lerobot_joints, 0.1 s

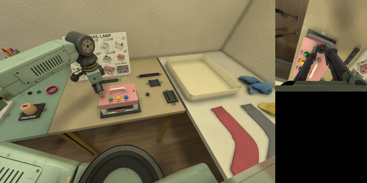R joints -68 109 79 117 68 91 -156, 637 46 136, 0 0 -100, 96 27 0, 22. Torso joints 619. Base. Camera 230 -25 546, 63 -21 -75, -31 -95 0
{"j1.pos": -68.5, "j2.pos": 109.3, "j3.pos": 78.8, "j4.pos": 116.5, "j5.pos": 67.6, "j6.pos": 91.0, "j7.pos": -155.6, "grip.pos": 19, "t1.pos": 618.5, "forward.pos": 0.0, "left.pos": 0.0, "turn_left.pos": 0.0}

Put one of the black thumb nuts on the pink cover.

{"j1.pos": -68.5, "j2.pos": 108.9, "j3.pos": 79.5, "j4.pos": 117.0, "j5.pos": 68.3, "j6.pos": 90.4, "j7.pos": -155.8, "grip.pos": 0, "t1.pos": 618.5, "forward.pos": -0.1, "left.pos": 0.1, "turn_left.pos": 0.0}
